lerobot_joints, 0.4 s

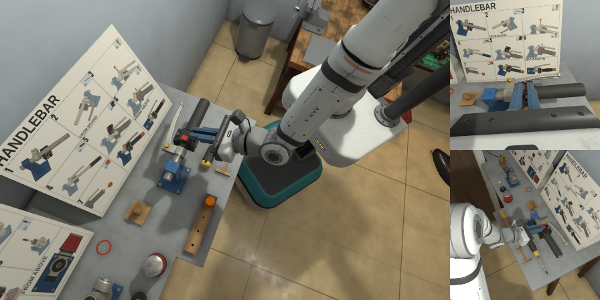R joints -14 28 135 -106 57 -18, 536 -69 158, 55 -70 -45, -79 -62 0, 8. Torso joints 497. Camera 685 174 745, -30 -26 -92, -85 52 13
{"j1.pos": -13.8, "j2.pos": 27.9, "j3.pos": 135.5, "j4.pos": -105.5, "j5.pos": 57.3, "j6.pos": -17.7, "grip.pos": 7, "t1.pos": 496.9}

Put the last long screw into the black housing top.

{"j1.pos": -14.1, "j2.pos": 29.5, "j3.pos": 135.1, "j4.pos": -105.7, "j5.pos": 58.4, "j6.pos": -17.3, "grip.pos": 0, "t1.pos": 496.9}
